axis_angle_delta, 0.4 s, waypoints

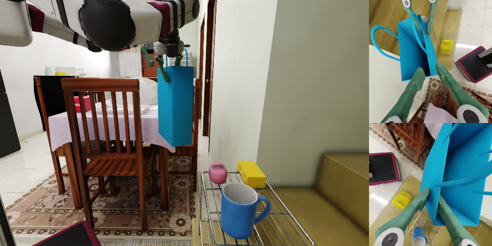R 445 -284 661, 27 33 -91, 91 -40 13, 2. L 496 -137 723, -14 -58 -80, -95 32 -6, 26. Camera 51 -762 663, 68 69 -26, 71 -70 1

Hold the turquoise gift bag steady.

right position: 0.0 0.0 0.0; rotation: 0.56 -0.83 -0.05 0.2; gripper: 0.0
left position: -1.2 -3.5 -6.0; rotation: -0.03 0.25 0.97 1.6
